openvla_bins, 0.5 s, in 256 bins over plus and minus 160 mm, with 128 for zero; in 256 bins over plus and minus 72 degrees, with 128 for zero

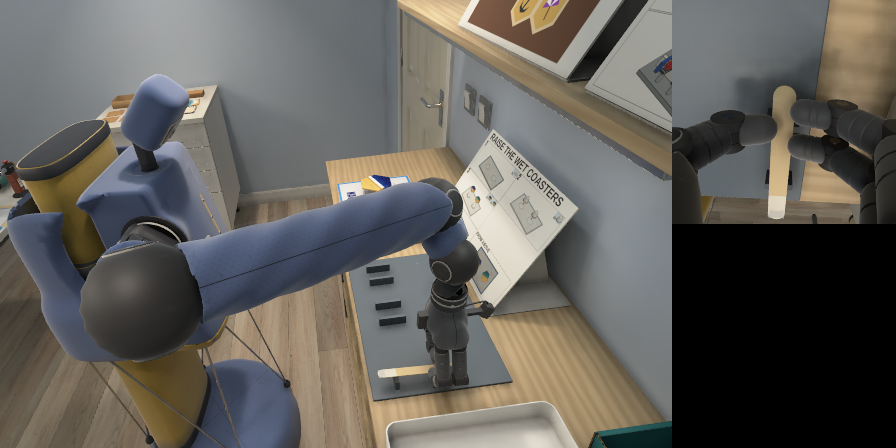R 197 276 846, 4 83 56, 10 55 -83, 9, tips 0 -17 159, 15 14 160, -15 14 160. Base. Camera 746, -8 -83 -55

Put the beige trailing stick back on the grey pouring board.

128 132 130 128 128 128 10 128 128 128 128 128 128 128 128 128 128 128 128
